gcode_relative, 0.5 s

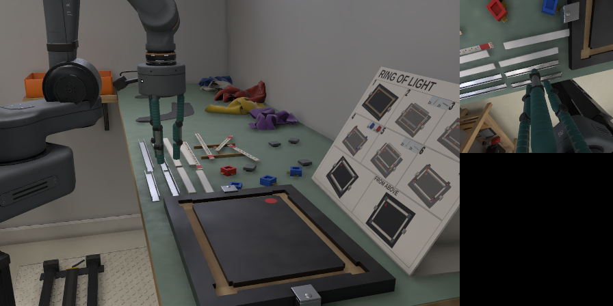R 335 -150 78, 0 0 -100, -26 -96 0, 35. Base. Camera -425 -749 381, 83 47 -30, 50 -87 0

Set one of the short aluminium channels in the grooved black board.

G91 G1 X-23.2 Y27.5 Z-33.4
